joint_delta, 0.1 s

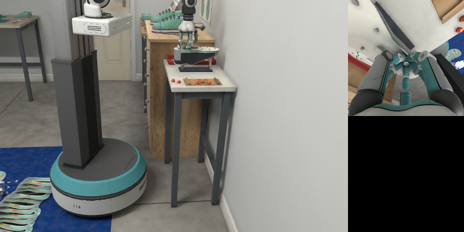R joints -28 30 113 1 36 -167, 496 236 967, 0 0 -100, -97 -25 -1, 15, tips 0 -16 146, 15 -5 145, 9 12 145, -9 12 146, -15 -5 146. Torso joints 772. Camera 830 -1531 1379, -20 88 -43, 97 23 3

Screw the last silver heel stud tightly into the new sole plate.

R500500500500500501485t500517490i478507486m487482486r514481485l523507484
